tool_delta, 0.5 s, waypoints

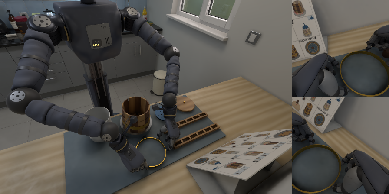R 3 626 260, 18 97 18, 70 0 -71, 37, tips 13 12 124, 14 82 125, 6 44 74, -10 40 66, -22 40 59. L 113 626 348, -36 91 -23, -54 0 84, 37, tips 13 -11 124, 15 -82 125, 6 -43 75, -10 -40 66, -21 -39 59. Base. Camera 1530, 3 67 74, 100 -5 0

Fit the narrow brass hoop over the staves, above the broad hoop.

R516500468500500500500t503500500i501500500m500500499r500500499l500500500 L516503475500500500499t504500501i501500500m500500499r500500499l500500499 B500500500
